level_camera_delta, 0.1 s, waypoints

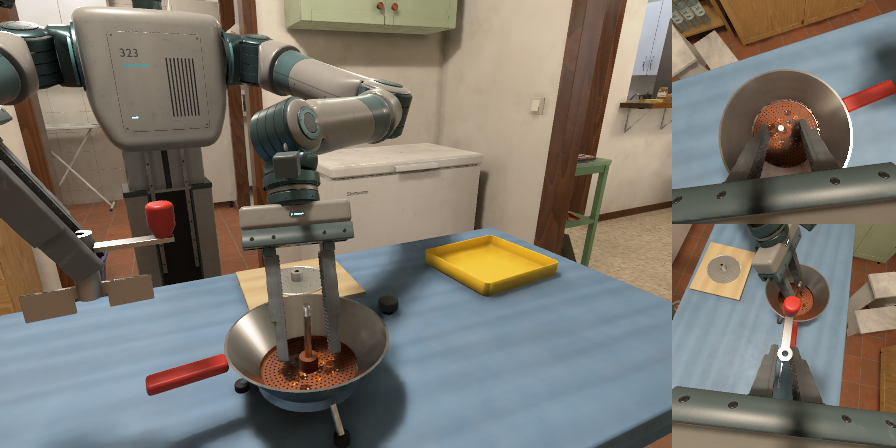R -224 138 320, 41 88 22, 45 1 -89, 19. L -36 283 392, 10 90 -43, -97 0 -23, 48. Base. Camera 346, 0 32 95, 100 1 0

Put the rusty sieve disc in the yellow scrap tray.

R500500500500501500481 L500511500501499500501 B500500500
